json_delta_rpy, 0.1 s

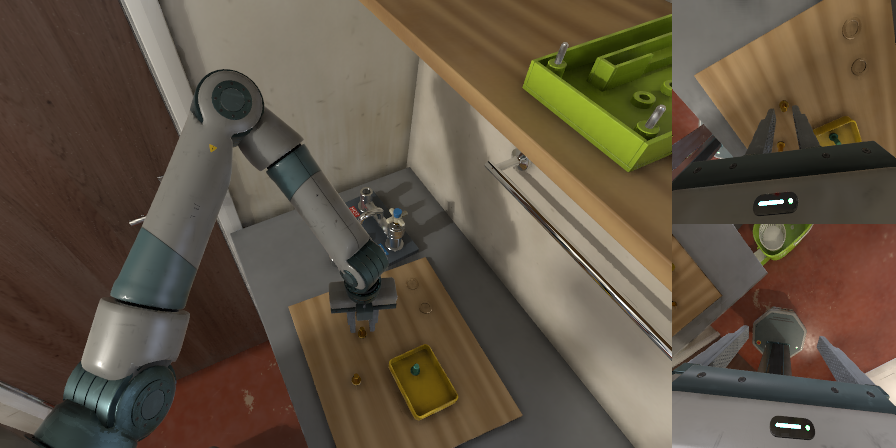R 362 2 328, 0 0 -100, 0 -100 0, 128. L 303 573 69, 0 0 -100, 91 42 0, 32. Camera 431 201 956, -26 55 -79, 93 36 -5

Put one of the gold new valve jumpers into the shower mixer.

{"left": {"position": {"x": -0.2, "y": 0.8, "z": -5.8}}}
